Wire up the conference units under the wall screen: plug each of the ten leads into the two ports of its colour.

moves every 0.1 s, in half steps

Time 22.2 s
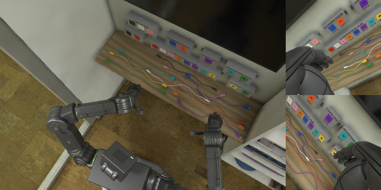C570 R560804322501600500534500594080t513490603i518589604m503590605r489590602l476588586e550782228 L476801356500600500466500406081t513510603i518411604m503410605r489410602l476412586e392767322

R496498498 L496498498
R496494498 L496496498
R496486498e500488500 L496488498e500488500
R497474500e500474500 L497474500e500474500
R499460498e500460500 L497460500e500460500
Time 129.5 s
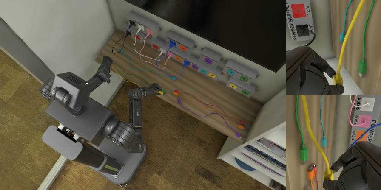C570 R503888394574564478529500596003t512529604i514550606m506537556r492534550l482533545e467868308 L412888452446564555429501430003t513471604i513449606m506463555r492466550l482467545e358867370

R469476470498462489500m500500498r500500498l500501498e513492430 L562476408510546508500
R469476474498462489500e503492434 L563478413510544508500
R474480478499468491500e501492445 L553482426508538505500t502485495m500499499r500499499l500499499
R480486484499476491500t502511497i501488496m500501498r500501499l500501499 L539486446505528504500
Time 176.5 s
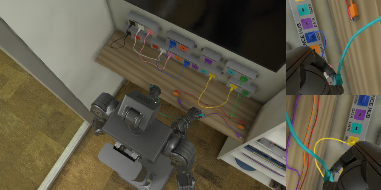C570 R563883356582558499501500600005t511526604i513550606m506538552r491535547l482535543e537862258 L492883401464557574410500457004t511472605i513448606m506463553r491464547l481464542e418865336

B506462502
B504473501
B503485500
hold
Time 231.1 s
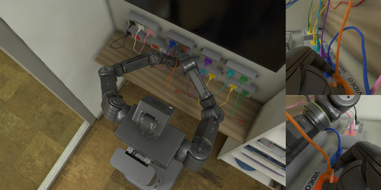C570 R536839441538567564413502550008t513525604i513553606m506538555r491535549l482534545e571832341 L532877444547567558424498564008t514474604i513446606m506462553r492464547l481465543e430832401

Rt499510497i501490497
Rt500512497i502489497m500500499r500501499l500500499
Rt500515495i503485495 L504502502501500502500t498482494i503518494
R507504503500496500500t500520493i503481493r500501498l500501499 L503504505502504503500t499480493i504520493
R510506505i503480493m500500499 L504504510503508505500
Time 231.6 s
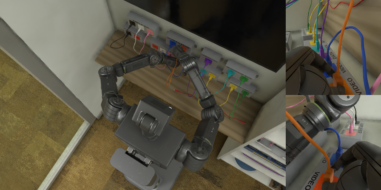C570 R536839441537567564413502549007t513525604i513553606m506538554r492536548l482534544e571832341 L532877444547567558424497565007t514474604i513446606m506462553r492464547l481465543e431832401

R514506508500496500500i503480492 L507504515i503521492
R516504511 L510504515502504503500t498481493
R515504512 L510502515
hold
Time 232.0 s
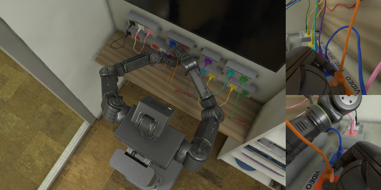C570 R536840442536567565412502547007t513525604i513553605m506538553r492536547l482535543e571831341 L532877445548567557426495567007t515473604i515446606m506462553r492464547l481465543e433832402

hold
hold
hold
hold
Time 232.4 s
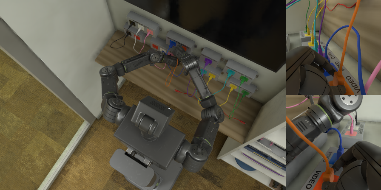C570 R537840442536567565412502547007t513525604i513553605m506538553r492536547l482535543e571831341 L532877445547567557426495567007t515473604i515446606m506462553r492464547l481465543e433832402

R509504506503502498500 L510502505496494500500
R508504505508504497500 L511502503493490500500
R508506505508504497500
R508504505 L509502504
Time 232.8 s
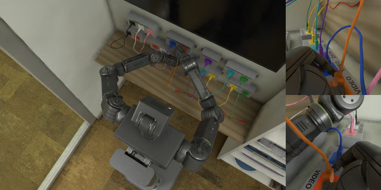C570 R537840442538565566413501549007t513525604i513553605m506538553r492536547l482535543e571833340 L532877445545569556424497565007t515474604i515447606m506462553r492464547l481465543e433832402

hold
hold
hold
R506502501502502499500t500518494i503482494l500500499 L507500500496496500500t498482494i501518494
R503502498503502501500t499515495i502485495 L505498497494494501500t497485495i500515495
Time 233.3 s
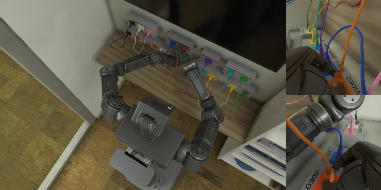C570 R536840442538564567413501549007t513525604i513553605m506538553r492536547l482535543e571833340 L532877445545569556423498564008t515474604i515447606m506462553r492464547l481465543e433832402

R503502498503502501500t499513496i502487496 L505498497t497487496i500513496
Rt499512497i502488497 Lt497488496i500512496
Rt500511497i502489497 Lt498489497i501511497
Rt500510497 Lt498489497i501510497
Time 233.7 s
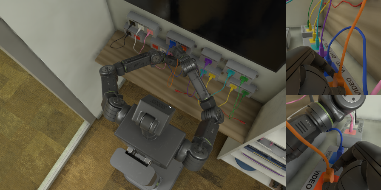C570 R536840442539563567413500550008t512525604i513553606m506538553r492536547l481535542e571834339 L532877444543571556422499562008t513475604i513447606m506462553r492464547l481465543e432832402

Ri502490497 Lt498490497
Rt499509497i501490497 Li501509498
Rt500509498i501491497 Li501508498
Rt500507498i501493498 Lt499493498i501506498
Rt500502500i501498500 L503500498500498500500t499498499i500502499
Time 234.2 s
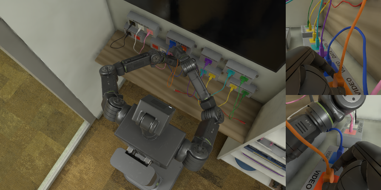C570 R536840442539563567413500550008t512525604i513553606m506538553r492536547l481535542e571834339 L532877444543571556422499562009t513475604i513447606m506462553r492464547l481465543e432832402

R503500498t500499500i500501500 L502500496t500501500i500499500
R502498499i500501500 Lt500501500
Rt500498500i500502500 Lt500501500i500498500
R499496498t500498500i500502500 Lt500502500i500497500
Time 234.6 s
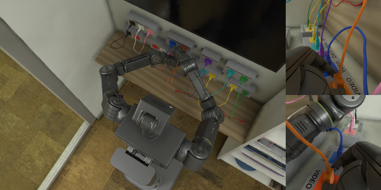C570 R537840442539563567413500550011t512523604i513555606m506538553r492536547l481535542e571834339 L532877444543571556421499562012t514478604i513445606m506462553r492464547l481465543e432832402

R498496497t500497500i500503500 L501500497t500503500
R493496488495502503500i500503500m500500501r500500501l500500501 L495500489500496500500
R489498479492504505500t500499500i500502500m500499504r500498503l500499503 L490500480500490500500t500501500i500499500m500501502r500500501l500500501e484492501
R485498472488506507500i499500500m500499506r500497503l501497503 L485500472499484498500m500501505r500502503l500502502
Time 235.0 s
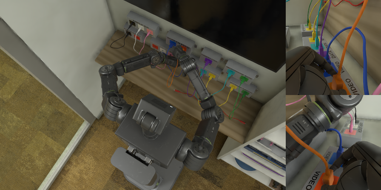C570 R536840441539565565414500551015t512521604i513559606m506537554r492536548l481535544e571834340 L532878443542571557420499560015t513480604i513443606m506462553r492464547l481465543e430831402

R485498472486506508500m499499506r500499504l500499503 L486500471499484498500t499499500m499502506r500502506l501502505
R490498480m499500505r500500503l500500502 L491500478m499501506r500501503l500501503
R495500489m500500502r500500502l500500502 L497498488500494500500m500500505r500500502
Rm500500502r500500502 Lm500500502r500500502l500500501
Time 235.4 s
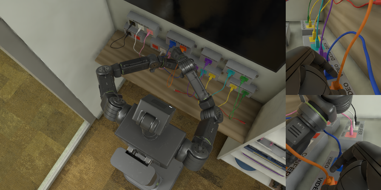C570 R533840438538570560415500553014t512521604i512559606m505536561r492534552l481533547e570834340 L530878440538571560416500554014t513479604i513442606m505464560r492465552l481466547e427831401

Rl501500501 Li499500500m500500502
Rr500500502l501500501 Lm500500501r500501503l501501503
Rl500500501
Rr500500502l500500501
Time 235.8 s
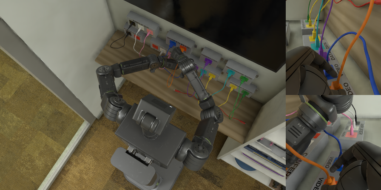C570 R534840438538571560415500553014t512521604i512558606m505536562r492534554l482533548e570834340 L530878440538571560415500553014t513479604i513442606m505464562r492466555l482467549e427831401

Rl500500501
Rl500500501 L500498496
R499500498t500502500i500496499 L499498494t500499500i500503500
Rt501505500i501492499 Lt500495500i501506500
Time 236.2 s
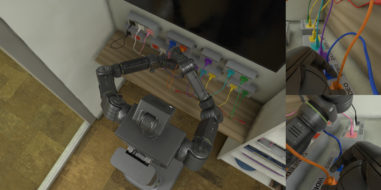C570 R533840438538571560415500553013t512521604i512558606m505536562r492534555l482533549e570834340 L529878440537571560415500553014t513479604i512442606m506464562r492466555l482467550e427831401

R499500498501498502500l501500501 Li501507500
Rt500504500 L501498494500498500500t500496500i501507500
R502498496t500504500i500496500 Lt500496500i500506500
Rt500504500 Lt500496500i500506500
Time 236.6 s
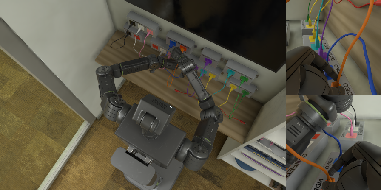C570 R533841438537571560415500552005t513526604i513551605m505536562r492534556l482533550e570835340 L529878440537571560415500553005t513474604i513450606m506464562r492466555l482467550e426831400

Rt500504500i500496500 L501498497t500496500i501507499
Rt500504500i501496500 Lt500496500i501506499
Rt500505500i501496500 Lt500496500i501503499
R501498497t500503499i500498499 L502498499t500496499i501505499
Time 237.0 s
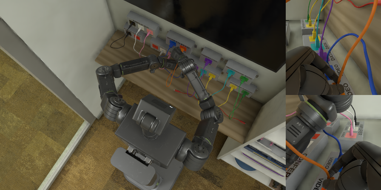C570 R533840438537571560415500552000t513529605i514547606m505536562r492534556l482533550e570835340 L529878439537571560415500552000t513471605i514455606m506464562r492466555l482467550e426831400

R503498501500502500500t501509496i501491496m500500499r500500498l500500498 L503498501500502500500t501490497i502511496m500500498r500500498l500499498
R506498506t501515494i502486494m500500497 L507498507t501486495i502516494m500500497l501500498
R512496511t501512496i502489496r500500497 L510500513t501485495r500500497l501500498
R518498517t501513496m500500497l501500498 L514500519t500484494i501517493m500500497l501500498
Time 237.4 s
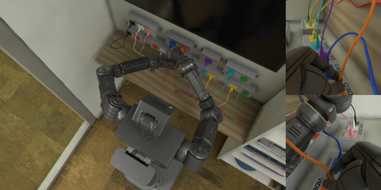C570 R533840438537571560415500553000t513529605i514544604m505536560r492534554l482533548e570834340 L530878440537571560415500553000t515470605i518457606m506464559r492466553l483467548e427831401

R522502524t501515495i502489496m500500497r500500498 L520502525t499482493i499518492m500500497r500500498l500500498
R522504524t501518494i502488495r500500498l501500498 L520502525t499481492i499518491r500500498l500500498
Rt501520493i502486494m500500497r500500498l500500498 L519502523502500499500t499480492i502519491m500500497r500500498l500500498
R520506521i502486493r500500498l500500498 Lr500500498
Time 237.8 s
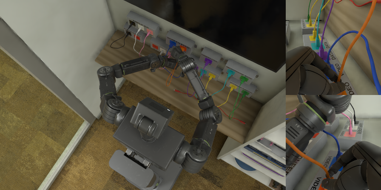C570 R534840439537571560415500553000t515529605i515543604m505536557r492534551l483533546e569833341 L530877441538571559415500553000t516469604i515458605m506464557r492467551l483467546e430831401

Rt500520492i501485493m500500498r500500498l500500498
Rm500500498r500500498 Lm500499498r499499498l500499498
hold
hold
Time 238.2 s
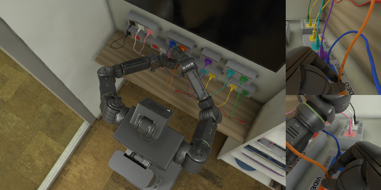C570 R534840439537571560415500553000t516529605i516543604m505536554r492534549l482533544e569833341 L530877441538571559415500553000t516469604i515458605m506463554r492466549l482466544e430831402

Rm500501499r500501499l500501499
Lm500499499r500499499l500499499
L516502525
R520508521
Rr499501499l500501499 L517500527
R519506519 L517498523
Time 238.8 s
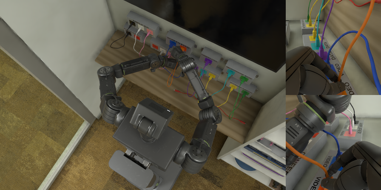C570 R534840439537571560415500553000t516529605i517543605m505537553r492535548l482535543e569833341 L531877441537571559416500554000t516469604i515458605m506462552r492465547l482465543e431831402

R513506513 L513496518
R508504505 L506494510
R501502494 L500492500
R498500489t499519493i500487494r500501500l500500501 L497492495t498482493i502517492m500500501r500499500
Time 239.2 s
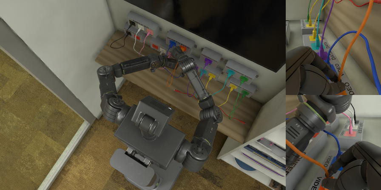C570 R534840439537571560415500553000t514529605i516544605m505537553r491535547l482535543e570833341 L530877440537571559415500553000t516469605i515458605m506462552r492465547l482465543e429831401

R495498489500498500500t499508497i499496497m500500503r500500502l501499503 L497492492502498499500t497492497i500505497m500501504r500500502l500500501
R495496489t499495499i498509500m500498506r500498507l501498506 L497492492t497505499i498489500m500502507r500501503l501501504
Rt500490500i498515501m500499507r500499505l500499504 Lt497511500i498483500m500500507r500502507l501502507
R497492488502500499500t499489500i497516501m500500503 L497490492502498499500t497512500i498482500m500500505r500501505
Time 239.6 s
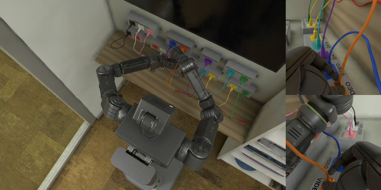C570 R533840438537571560415500553009t513524604i514555605m505536559r491534553l482533548e570834340 L530877440537571560415500553009t513476604i513446605m506463560r492466552l483467548e427831401

R499486484505502497500t499493500i498509500m500500502r500500502l500500501 L494488490503498498500i499488500m500500502
R501480471510508494500i500502500m500500502l500500501e513504490 L485480488505498497500t500503500i500497500m500500502r500500502
R502474447516514488500i500499500l500500501e523514476 L474468485505500497500i500501500l500500501
R505478417521518485500m500500502r500500501l500500501 L461462479505498497500t500499500m500500501
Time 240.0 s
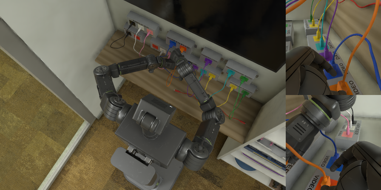C570 R533837434542566562417500556016t512519604i513560605m505536561r491534554l482534548e572835338 L528874439538569562414500552018t513482604i513440605m506463562r492466555l482467550e423830400

R510490392524520482500m500501501r500500501l501499502 L450464472506496499500t500499500
R512510379523520483500l501500501 L442474463508490497500
R512536379518518487500l501500501 L436488455513484494500
R511562385513516490500 L439498448516480492500
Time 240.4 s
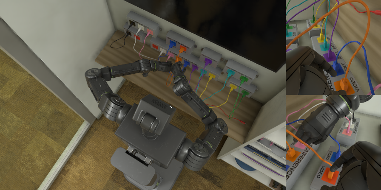C570 R535837415555553565424500565016t512519604i512559605m505537562r491534555l482533550e577844326 L518869434535565567412499547017t513481604i513440605m506463562r492466555l482467550e412828395

R508582391507512493500 L448506447518476491500
R505594395505510492500 L461510449515472493500i500501500
R504600396503510493500 L474514450510466496500t500495499i500505499l500500499
R506600397502510496500 L482516452504464500500t500499500i500501500l500500499
